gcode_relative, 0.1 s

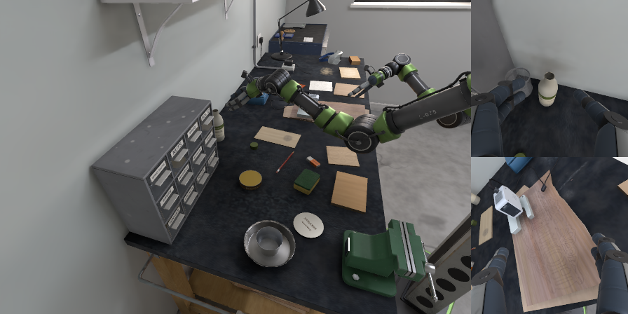R 579 -237 102, 55 39 -73, 13 -91 -39, 126, tips 0 -75 146, 12 74 147, -12 74 147. L 853 361 204, 67 52 -53, 61 -79 0, 76, tips 0 47 146, 12 -46 147, -12 -46 147. Camera 137 982 697, 57 -50 -65, -69 -73 -5

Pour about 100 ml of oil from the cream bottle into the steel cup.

T2 G91 G1 X-0.1 Y0.0 Z-9.2 A0.0 B0.0 C0.0 S76.4
